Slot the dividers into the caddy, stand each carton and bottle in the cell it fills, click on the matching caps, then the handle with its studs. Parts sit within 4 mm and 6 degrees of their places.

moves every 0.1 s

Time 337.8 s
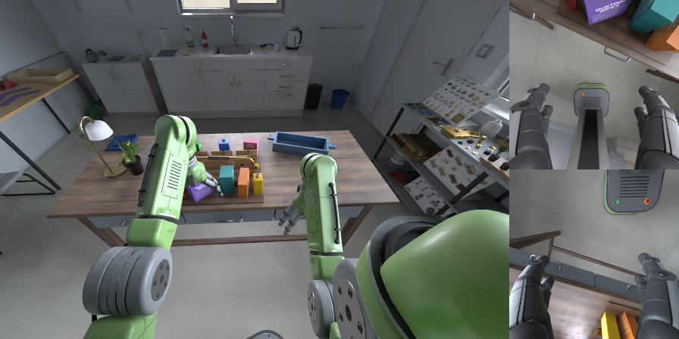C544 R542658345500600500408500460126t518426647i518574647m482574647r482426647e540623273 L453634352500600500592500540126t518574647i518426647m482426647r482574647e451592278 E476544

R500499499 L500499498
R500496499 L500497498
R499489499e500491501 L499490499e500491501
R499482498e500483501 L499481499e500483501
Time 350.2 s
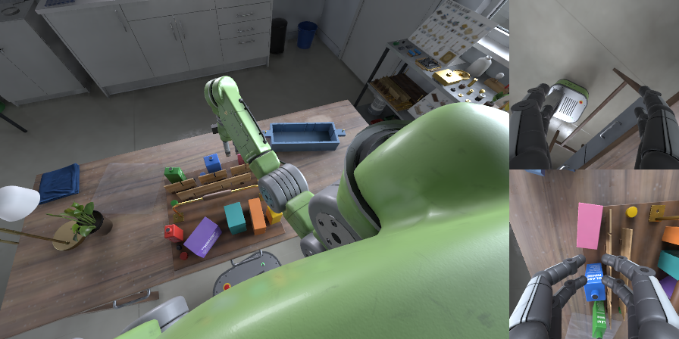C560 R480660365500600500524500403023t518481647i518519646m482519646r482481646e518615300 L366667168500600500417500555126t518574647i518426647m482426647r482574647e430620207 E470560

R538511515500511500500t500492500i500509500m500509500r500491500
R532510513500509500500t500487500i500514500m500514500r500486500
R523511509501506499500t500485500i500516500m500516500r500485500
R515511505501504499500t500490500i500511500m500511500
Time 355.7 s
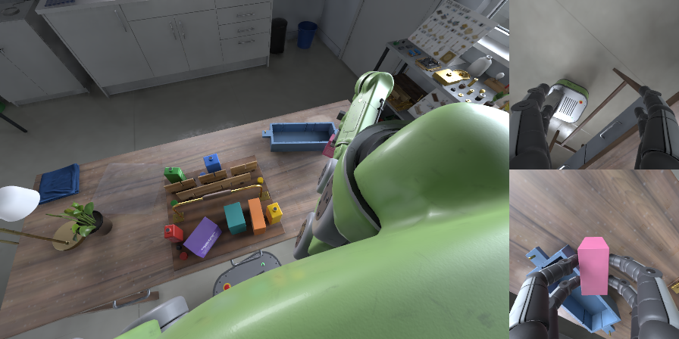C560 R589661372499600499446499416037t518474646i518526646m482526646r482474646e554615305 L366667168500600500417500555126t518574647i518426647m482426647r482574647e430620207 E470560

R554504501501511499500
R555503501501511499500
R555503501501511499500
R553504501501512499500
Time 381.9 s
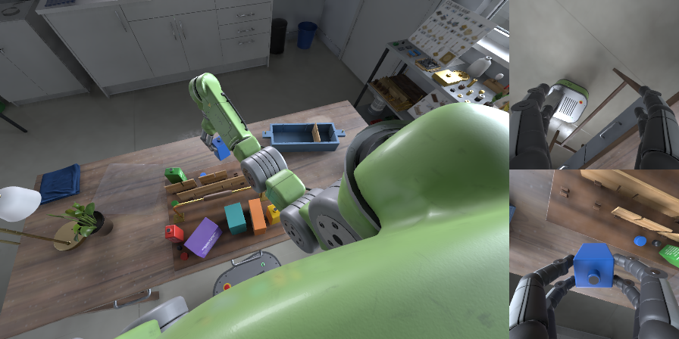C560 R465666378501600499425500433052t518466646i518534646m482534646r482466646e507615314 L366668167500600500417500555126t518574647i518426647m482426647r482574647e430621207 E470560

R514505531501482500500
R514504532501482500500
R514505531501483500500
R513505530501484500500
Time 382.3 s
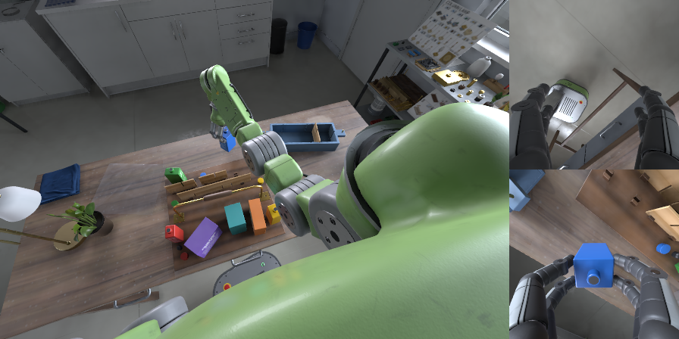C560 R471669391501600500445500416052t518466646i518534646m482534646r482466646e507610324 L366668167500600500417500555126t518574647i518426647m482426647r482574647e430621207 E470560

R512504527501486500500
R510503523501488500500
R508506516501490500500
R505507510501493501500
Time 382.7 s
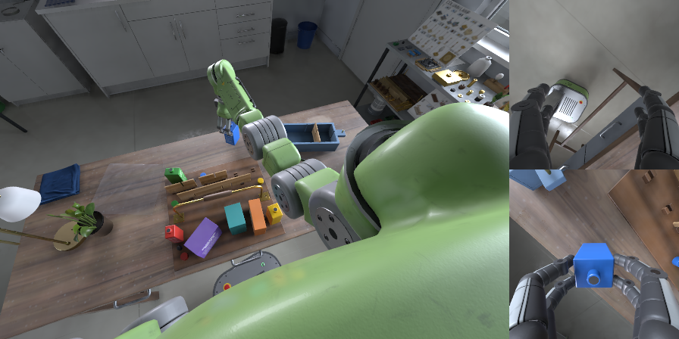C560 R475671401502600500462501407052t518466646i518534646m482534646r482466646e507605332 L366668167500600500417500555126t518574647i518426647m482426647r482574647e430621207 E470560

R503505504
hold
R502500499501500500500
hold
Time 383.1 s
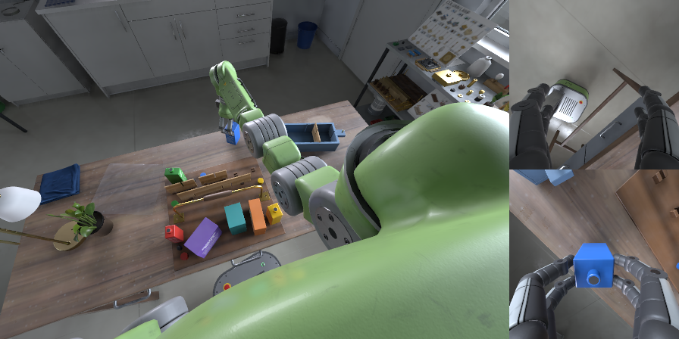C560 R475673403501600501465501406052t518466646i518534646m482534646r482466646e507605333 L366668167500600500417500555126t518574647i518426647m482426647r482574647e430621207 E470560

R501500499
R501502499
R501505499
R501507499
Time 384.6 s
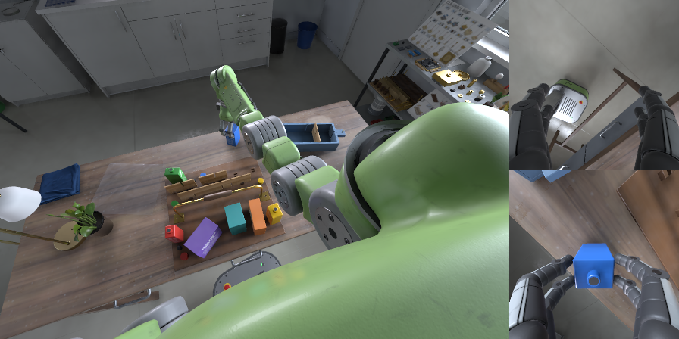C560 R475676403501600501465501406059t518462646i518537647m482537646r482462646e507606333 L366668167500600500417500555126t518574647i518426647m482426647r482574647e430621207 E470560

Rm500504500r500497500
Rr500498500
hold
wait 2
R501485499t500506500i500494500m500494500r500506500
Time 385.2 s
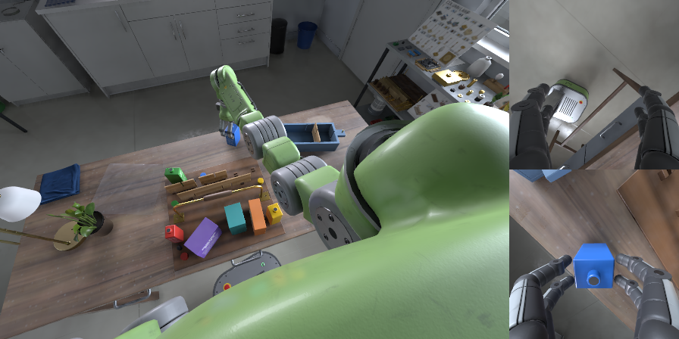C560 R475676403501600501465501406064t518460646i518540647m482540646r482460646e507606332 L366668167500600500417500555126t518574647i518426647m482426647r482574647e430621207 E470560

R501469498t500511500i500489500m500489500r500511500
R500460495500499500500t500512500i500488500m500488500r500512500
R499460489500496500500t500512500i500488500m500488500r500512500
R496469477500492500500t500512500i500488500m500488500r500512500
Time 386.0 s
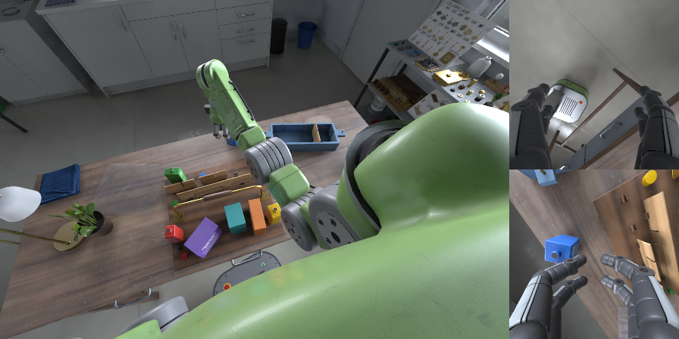C560 R470660381501600502491502400020t518482646i518518646m482518646r482481646e509609316 L366668167500600500417500555126t518574647i518426647m482426647r482574647e430621207 E470560

R489518448498482500500t500506499i500491498m500491498r500508498
R489520448498482500500t500501500i500499500m500499500r500501500
R489520449499482500500t500502499i500497499m500498499r500502499
R490518454499483500500t500498501i500504502m500503502r500498502
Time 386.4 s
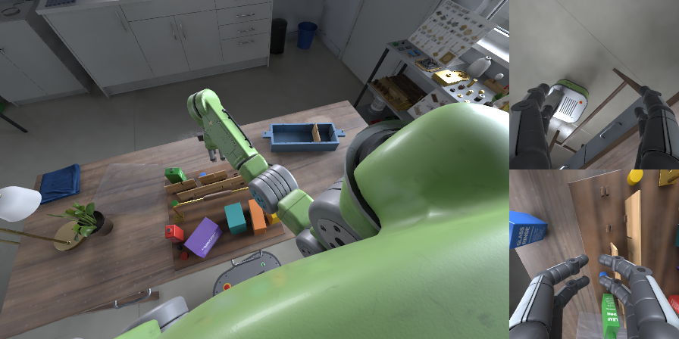C560 R464668359500600502517502401013t518485646i518514646m482514645r482485645e512617301 L366668168500600500417500555126t518574647i518426647m482426647r482574647e430621207 E470560

R492515461498486500500i500503501m500502501
R494515471499490500500r500499501e505501484 Le500501500
R497514482499494500500i500501500
R499508492499497500500
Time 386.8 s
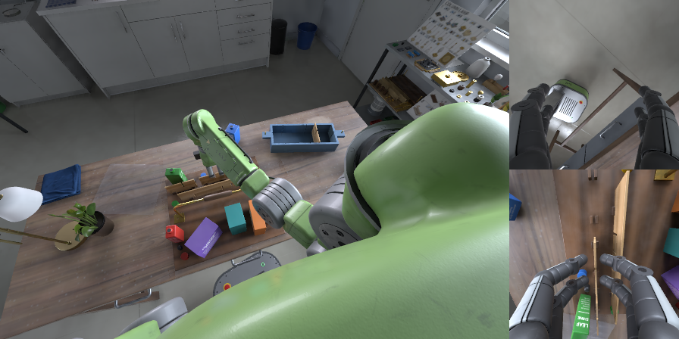C560 R462675348500600501530500405017t518483647i518517647m482516646r482483647e515620293 L366669168500600500417500555126t518574647i518426647m482426647r482574647e430622208 E470560

R501503497
hold
hold
R501507500500500501500
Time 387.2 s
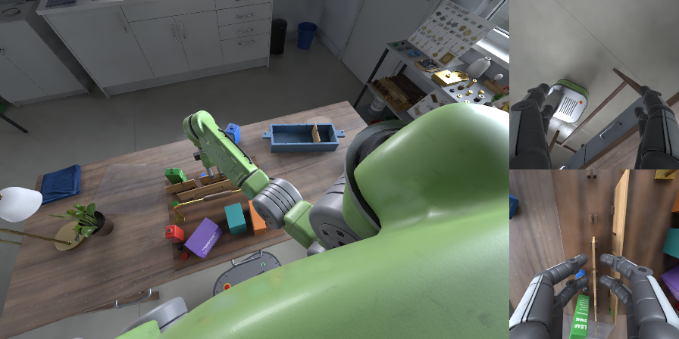C560 R461675348500600500530500405017t518483647i518517647m482516646r482483647e515621293 L366669168500600500417500555126t518574647i518426647m482426647r482574647e430622207 E470560

R502515500
R502516500
R502513500
R502508500
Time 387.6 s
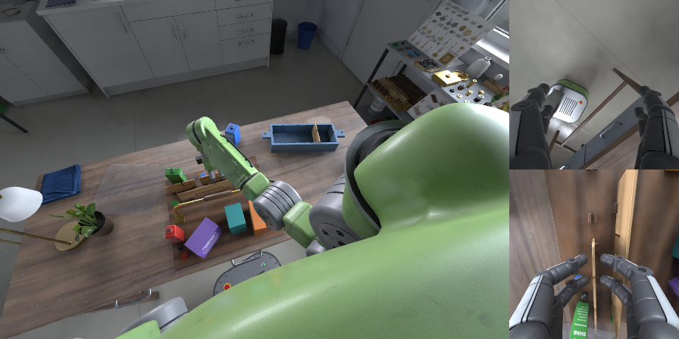C560 R462682348500600500530500405017t518483647i518517647m482516646r482483647e515623293 L366669168500600500417500555126t518574647i518426647m482426647r482574647e430622207 E470560

hold
hold
R501499499t500503500i500497500m500498500r500503500
Rt500505500i500495500m500495500r500505500
Rt500505500i500495500r500505500
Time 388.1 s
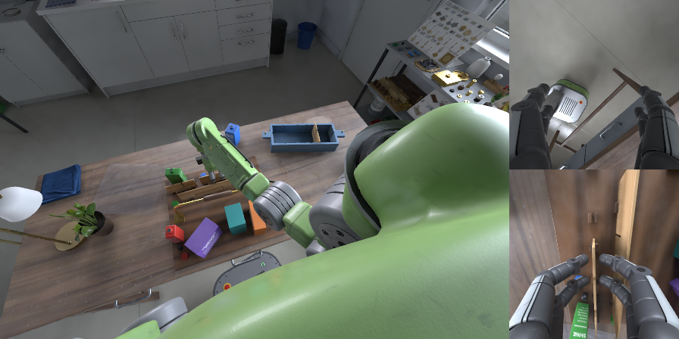C560 R462682348500600500530500405012t519486647i518514647m482515647r482486647e515624292 L366669168500600500417500555126t518574647i518426647m482426647r482574647e430622208 E470560

Rt500505500i500495500m500495500r500505500
Rt500505500i500495500m500495500r500505500
Rt500505500i500495500m500495500r500505500
Rt500505500i500494500m500495500r500505500
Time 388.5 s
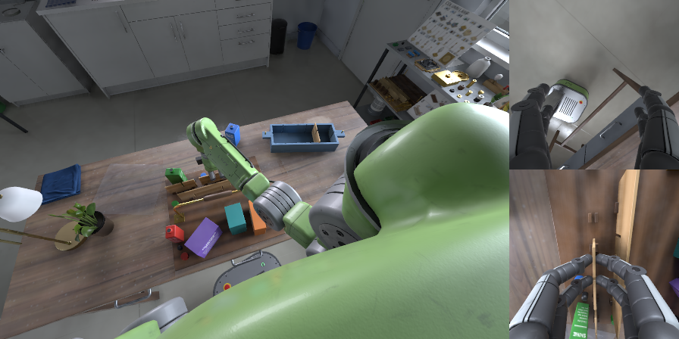C560 R462682348500600500530500405002t519492647i518509647m482509647r482491647e515624292 L366669168500600500417500555126t518574647i518426647m482426647r482574647e430622207 E470560

Rt500506497i500491496m500492496r500508496
Rt500517490i500475485m500475486r500524486
Rt500527482i500462472m500462473r500537473
Rt500530479i500459468m500460469r500540469
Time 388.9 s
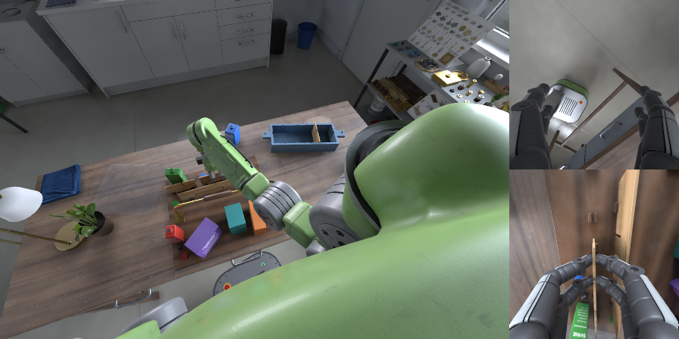C560 R462682348500600500530500405000t519494646i518507646m482507646r482493646e515624292 L366669168500600500417500555126t518574647i518426647m482426647r482574647e430622207 E470560

R501496500t500529480r500539470
R501492500m500461470
R502485500t500528481
R502479500
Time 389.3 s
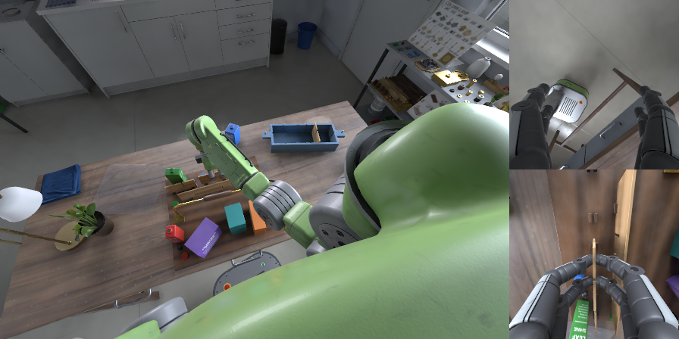C560 R462679348500600500530500405000t519494646i518507646m482507646r482494645e515622292 L366669168500600500417500555126t518574647i518426647m482426647r482574647e430622207 E470560

R502477499
R501479499
R501488499
hold
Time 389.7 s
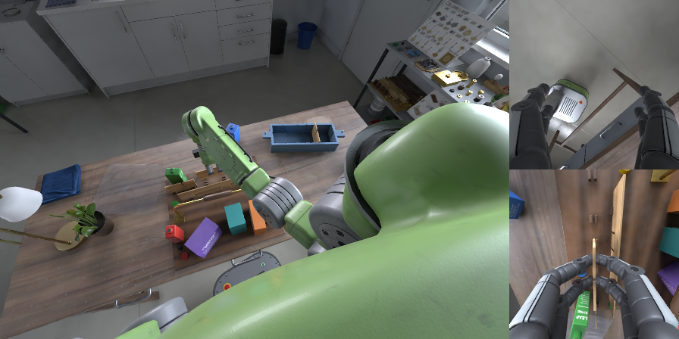C560 R461671348499600501530501405000t519494646i518507646m482507646r482494645e515619293 L366669168500600500417500555126t518574647i518426647m482426647r482574647e430622208 E470560

hold
hold
R512495506500496500500
R524490513500491500500
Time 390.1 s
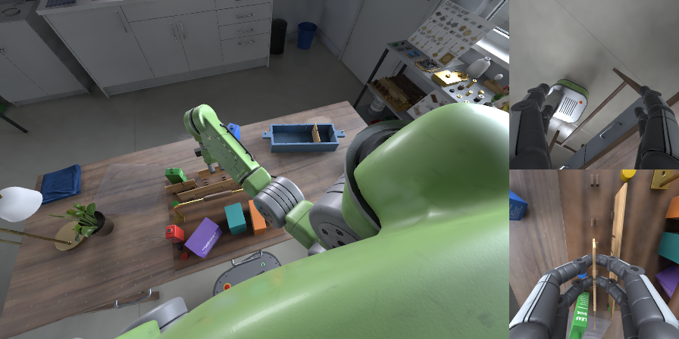C560 R465670350500600500534500406000t519494646i518507646m482507646r482494645e516619293 L366669168500600500417500555126t518574647i518426647m482426647r482574647e430622207 E470560

R535486519500488500500
R542484523500486500500
R545485525500484500500
R545487525500484499500e511496509
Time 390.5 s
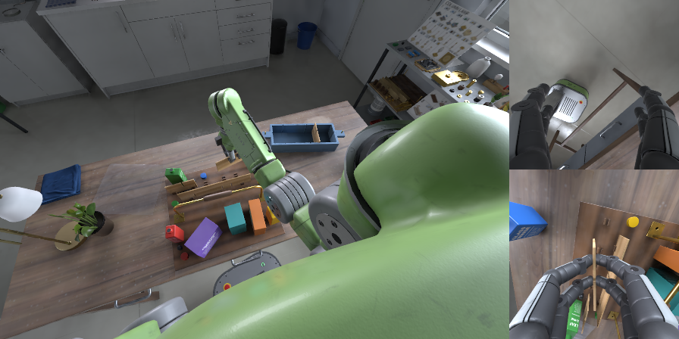C560 R482664360499600500554501416000t519494646i518507646m482507646r482494645e521615294 L366669168500600500417500555126t518574647i518426647m482426647r482574647e430622208 E470560

R546487526500484499500e510499511
R546489527500484499500e510499512
R546490527500484499500
R546493526500484499500
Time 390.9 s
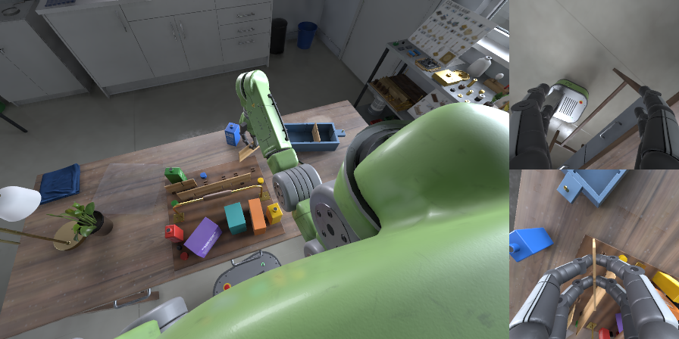C560 R501658371500600500572500431000t519494646i518507646m482507646r482494645e526612300 L366668168500600500417500555126t518574647i518426647m482426647r482574647e430621207 E470560

R547494526501483500500
R547496526501483500500
R547497526501483499500
R547499526501484499500
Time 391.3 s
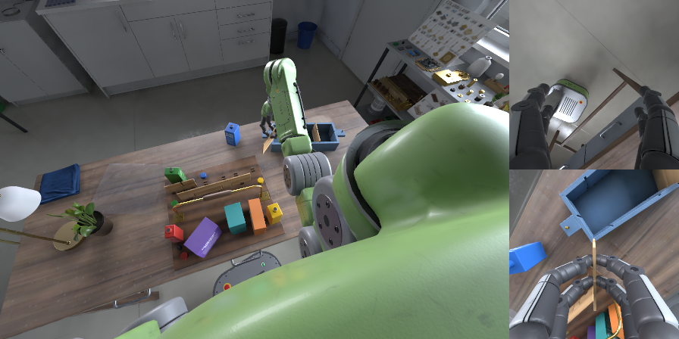C560 R521657383499600500587500451000t519494646i518507646m482507646r482494645e531608307 L366668168500600500417500555126t518574647i518426647m482426647r482574647e430621207 E470560

R547501526501484499500
R546502526501483500500
R546504526501483500500
R546506526501484500500
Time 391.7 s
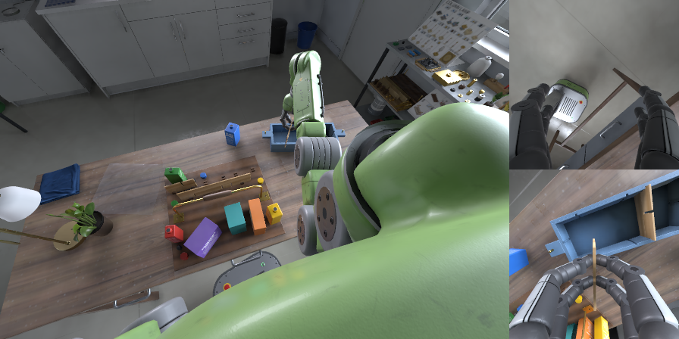C560 R541658394499600500597501474000t519494646i518507646m482507646r482494645e538605316 L366668168500600500417500555126t518574647i518426647m482426647r482574647e430621207 E470560

R546508526501484499500
R544509525501484499500e519497526 Le500499500
R539509522501486500500
R533509519501488500500
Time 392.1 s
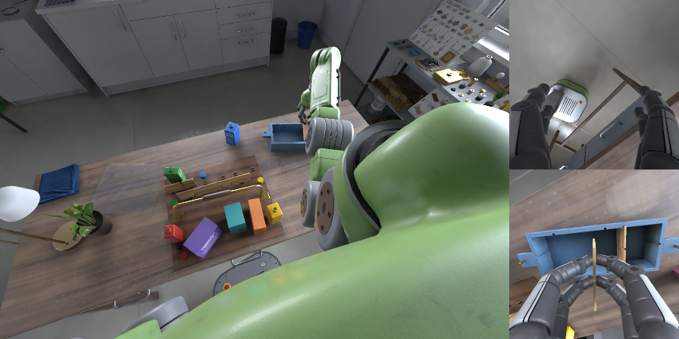C560 R557661403499600499600501494000t519494646i518507646m482507646r482494645e546601327 L366667168500600500417500555126t518574647i518426647m482426647r482574647e430620207 E470560

R523509514502491500500
R513510508502495499500
R506507503501498499500
hold
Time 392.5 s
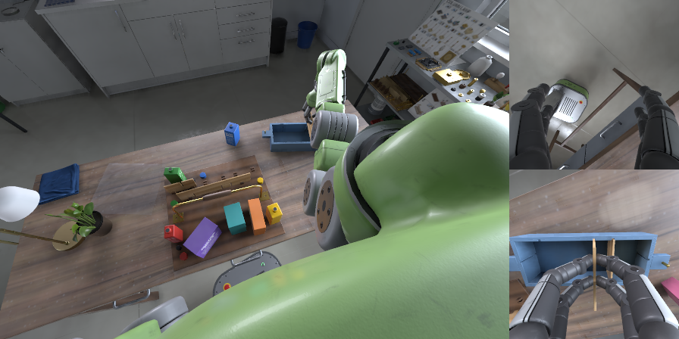C560 R565665407499600500600501503000t519494646i518507646m482507646r482494645e549600332 L366667167500600500417500555126t518574647i518426647m482426647r482574647e430620207 E470560

hold
R500499499501500500500
R500499499
hold
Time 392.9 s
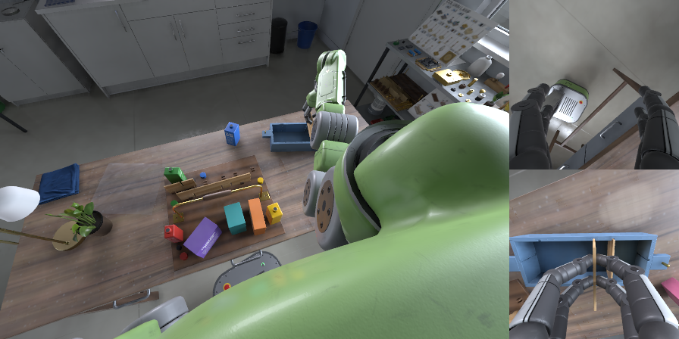C560 R565665408499600501600500503000t519494646i518507646m482507646r482494645e550600332 L366667167500600500417500555126t518574647i518426647m482426647r482574647e430620207 E470560

R500501498500500499500
R500502497500499498500
R499502497
R499502498
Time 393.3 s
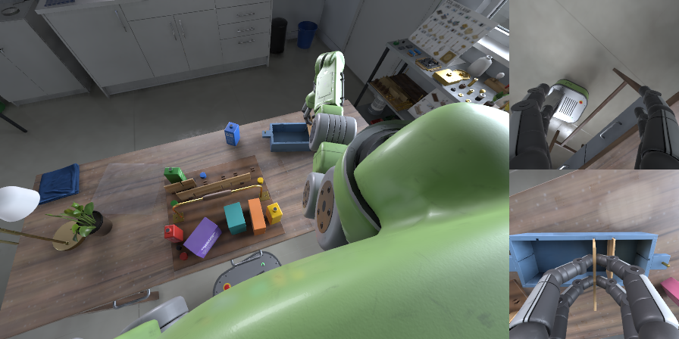C560 R564666407501600500600499504000t519494646i518507646m482507646r482494645e549601331 L366667167500600500417500555126t518574647i518426647m482426647r482574647e430620207 E470560

hold
R501501499
hold
R502500499
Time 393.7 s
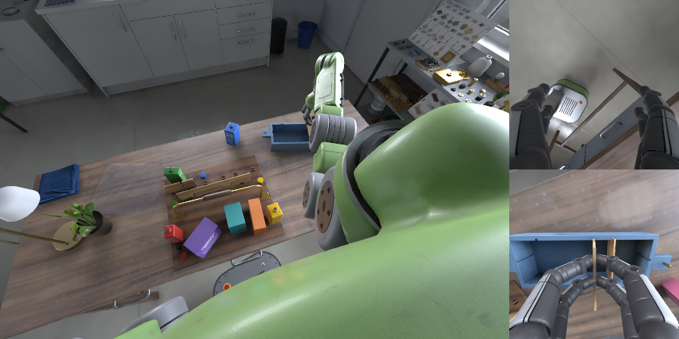C560 R564667407501600500600499504000t519494646i518507646m482507646r482494645e549602331 L366667167500600500417500555126t518574647i518426647m482426647r482574647e430620207 E470560

R501500500
R499500500
Ri500459468r500538472
R499500498
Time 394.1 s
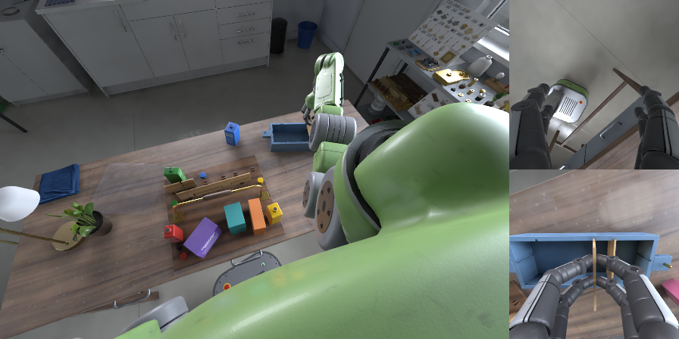C560 R564667407501600500600499504000t519494646i518507646m482507645r482494645e549602331 L366667167500600500417500555126t518574647i518426647m482426647r482574647e430620207 E470560

R500500498
R501501498
hold
R500501499
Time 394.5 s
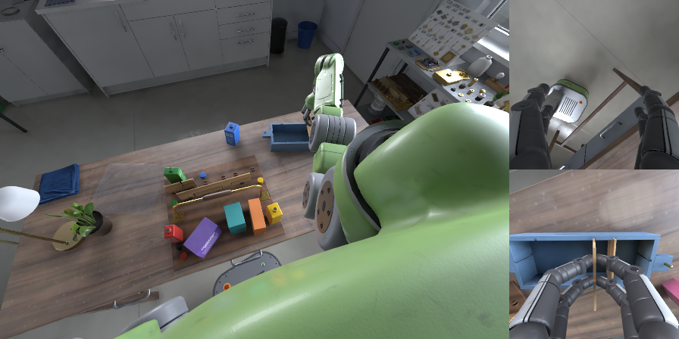C560 R564668407501600500600499504000t519494646i518507646m482507645r482494645e549602331 L366667167500600500417500555126t518574647i518426647m482426647r482574647e430620207 E470560

R500501500
hold
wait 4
R500498498
hold
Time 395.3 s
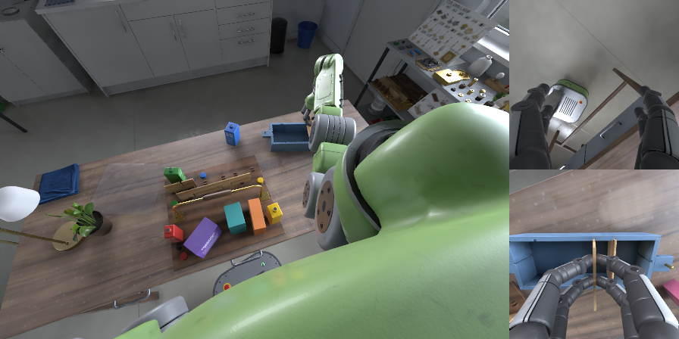C560 R564668407501600500600499504000t519494646i518507646m482507645r482494645e549602331 L366667167500600500417500555126t518574647i518426647m482426647r482574647e430620207 E470560

hold
hold
R500508499
R500517499
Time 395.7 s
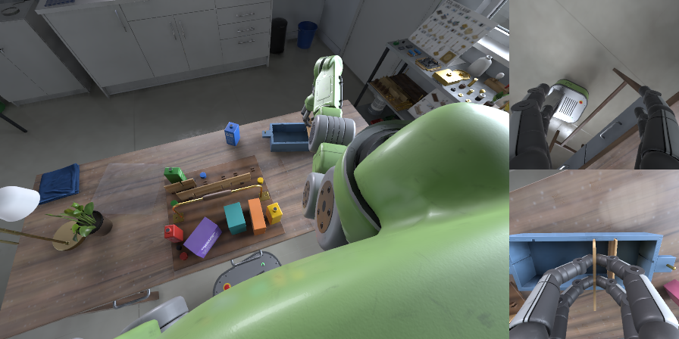C560 R564671407501600500600499504000t519494646i518507646m482507646r482494645e549603331 L366667167500600500417500555126t518574647i518426647m482426647r482574647e430620207 E470560

R500522499
R500522499
R500519499
R500514499
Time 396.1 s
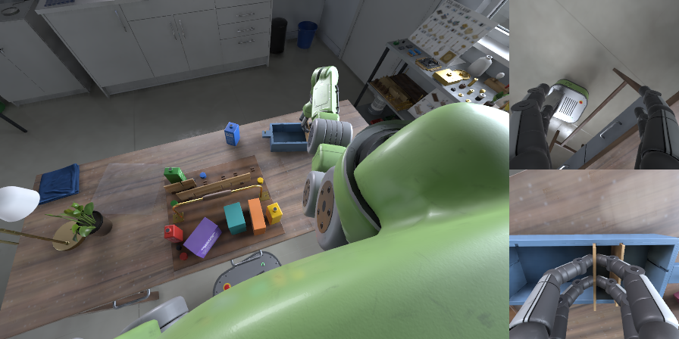C560 R564680407501600500600499504000t519494646i518507646m482507645r482494645e549606332 L366667167500600500417500555126t518574647i518426647m482426647r482574647e430620207 E470560

R500507499
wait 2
Rt500522487i500466477m500469480r500531481
Rt500508496i500487494m500488495r500511495
Rt500499500i500500501m500500501r500499500
Rt500499500i500501500m500501500
Rt500499499i500501499m500501499r500499499
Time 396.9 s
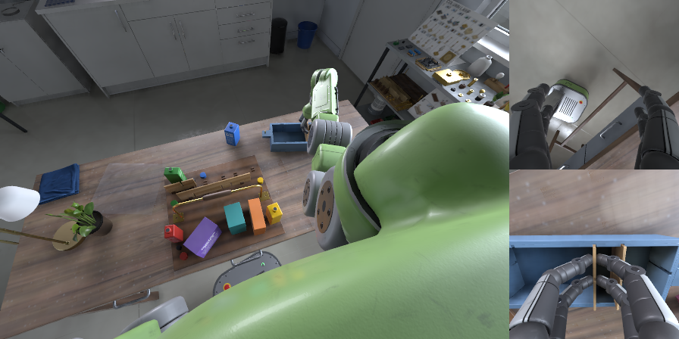C560 R564681407501600500600499504002t519492646i518509647m482509647r482491646e549607332 L366667168500600500417500555126t518574647i518426647m482426647r482574647e430620207 E470560

Rt500498500i500501499m500501499r500499500
Rt500496500i500503499m500503499r500496500
Rt500497500i500503500m500503500
R500499499r500498500
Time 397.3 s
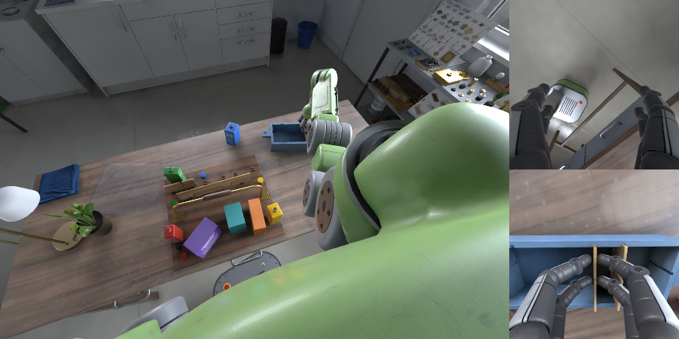C560 R564681407501600500600499504008t519489646i518512646m482511646r482489646e549607332 L366667167500600500417500555126t518574647i518426647m482426647r482574647e430620207 E470560

Rt500499500r500499500
Rt500498500r500499500
Rt500498501m500501501r500498501
hold
Ri500501500m500501500
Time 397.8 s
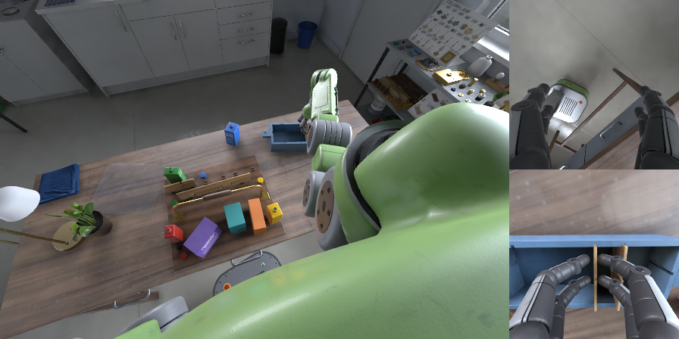C560 R564681407501600500600499504011t519486647i518513646m482513647r482486647e549607332 L366667167500600500417500555126t518574647i518426647m482426647r482574647e430620207 E470560

hold
R500497499t500497500i500503500m500503500r500497500
R500486499t500492500i500508500m500509500r500492500
R497475498500501500500t500487500i500513500m500514500r500487500
R487474493500505500500t500484500i500517500m500517500r500483500
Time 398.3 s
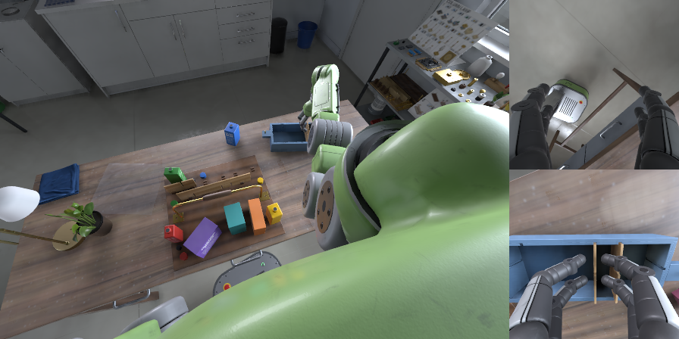C560 R564675407501600501600499503027t519478647i518521646m482521646r482479647e548606331 L366667167500600500417500555126t518574647i518426647m482426647r482574647e430620207 E470560

R474480487500509500500
R461487482500512500500
R453492479500515500500
R450495477499516501500
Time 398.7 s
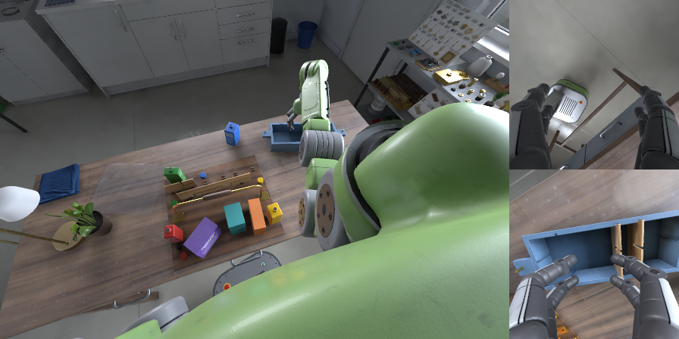C560 R549669400502600502599498486050t519467647i518533646m482533646r482467647e541609323 L366667167500600500417500555126t518574647i518426647m482426647r482574647e430620207 E470560

R450496477499516501500
R450496477499516501500
R450496477499516501500
R450496477499516501500
